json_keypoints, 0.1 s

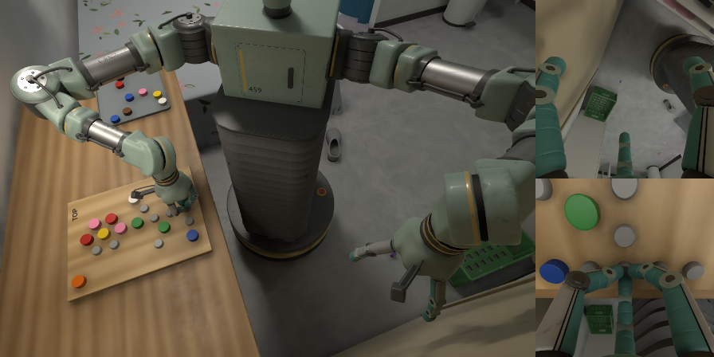R 372 -201 821, 1 0 -100, -100 -6 -1, 5, tips 0 -11 146, 11 7 147, -6 4 145. L 495 331 1042, 0 0 -100, 0 -100 0, 142, tips 0 82 147, 71 -41 147, -71 -41 147. Base. Camera 683 152 1574, -50 -15 -85, -23 97 -4
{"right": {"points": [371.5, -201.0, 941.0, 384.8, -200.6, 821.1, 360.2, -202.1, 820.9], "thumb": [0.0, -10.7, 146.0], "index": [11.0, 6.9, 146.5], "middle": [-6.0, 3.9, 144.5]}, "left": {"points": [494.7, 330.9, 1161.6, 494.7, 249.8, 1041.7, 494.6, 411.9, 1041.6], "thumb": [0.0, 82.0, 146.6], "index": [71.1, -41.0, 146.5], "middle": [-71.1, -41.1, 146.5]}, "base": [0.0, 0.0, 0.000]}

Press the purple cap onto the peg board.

{"right": {"points": [371.4, -201.9, 930.5, 381.7, -201.7, 810.5, 361.8, -202.9, 810.5], "thumb": [0.0, -6.4, 144.3], "index": [3.3, 2.2, 142.8], "middle": [-3.5, 1.8, 143.5]}, "left": {"points": [496.0, 330.2, 1161.3, 495.8, 249.3, 1041.2, 495.6, 411.4, 1041.4]}}
